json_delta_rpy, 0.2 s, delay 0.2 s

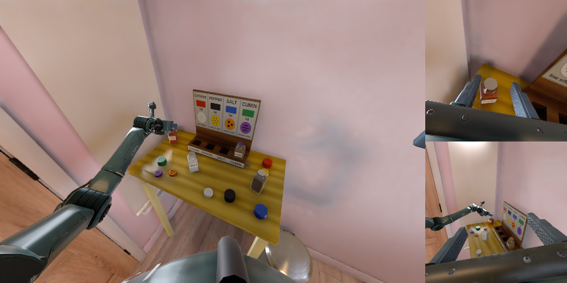R 300 -256 1368, 67 74 -7, 72 -63 28, 110. L 732 296 1050, 85 -9 -52, -10 -99 0, 55. Base. Camera 115 8 1444, 78 8 -62, 10 -100 0

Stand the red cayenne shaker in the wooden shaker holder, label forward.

{}
